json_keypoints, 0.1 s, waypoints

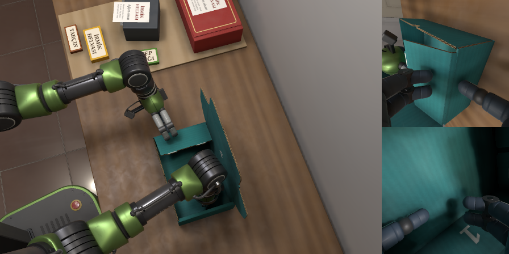R 607 -133 15, 22 42 -88, 40 78 48, 42, tips 0 -29 127, 12 30 130, -12 30 131. L 569 1 78, 7 -80 -60, 11 60 -79, 32, tips 0 25 130, 12 -24 130, -12 -24 131. Base. Camera 433 -381 1208, 16 31 -94, 89 -46 0
{"right": {"points": [580.5, -183.6, 120.9, 594.8, -157.2, 0.6, 619.6, -108.4, 30.3], "thumb": [0.0, -29.3, 127.3], "index": [11.5, 29.9, 130.4], "middle": [-11.5, 30.3, 130.6]}, "left": {"points": [560.9, 96.7, 149.2, 572.1, 16.3, 57.0, 566.4, -15.0, 98.4], "thumb": [0.0, 25.3, 129.8], "index": [11.5, -24.2, 130.1], "middle": [-11.5, -23.8, 130.8]}, "base": [0.0, 0.0, 0.000]}

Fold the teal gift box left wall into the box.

{"right": {"points": [578.2, -184.8, 103.5, 589.4, -162.8, -20.7, 621.0, -100.3, 19.5], "thumb": [0.0, -51.2, 134.3], "index": [11.5, 30.4, 130.1], "middle": [-11.5, 29.8, 130.5]}, "left": {"points": [537.1, 34.5, 160.3, 575.8, 18.7, 44.8, 566.9, -30.9, 60.6], "thumb": [0.0, 25.7, 129.4], "index": [11.5, -25.7, 131.4], "middle": [-11.5, -23.9, 130.7]}, "base": [0.2, -0.1, 0.000]}
